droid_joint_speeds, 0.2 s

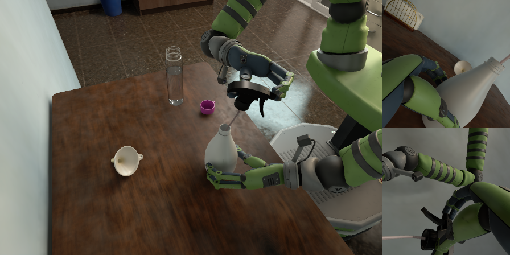R joints -30 51 -29 93 -77 -96 -43, 667 112 1025, 53 84 11, -84 51 16, 70, tips 15 -2 145, 23 86 144, 6 82 144. L joints 8 45 0 115 140 48 -109, 703 105 809, 32 -87 -38, -94 -34 0, 85, tips 16 9 145, 24 -90 144, 6 -90 144. Torso joints 352. Camera 924 433 1345, -24 -63 -73, -93 36 0

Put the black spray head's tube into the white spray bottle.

[0.19, 0.24, 0.09, -0.13, 0.06, -0.13, 0.01, 0.53, 0.000, 0.000, 0.000, 0.000, 0.000, 0.000, 0.000, 0.000, 0.000, 0.00, 0.00, 0.00, 0.00, 0.00, 0.00, 0.00, 0.42, 0.000, 0.000, 0.000, 0.000, 0.000, 0.000, 0.000, 0.000, 0.000, 0.000]
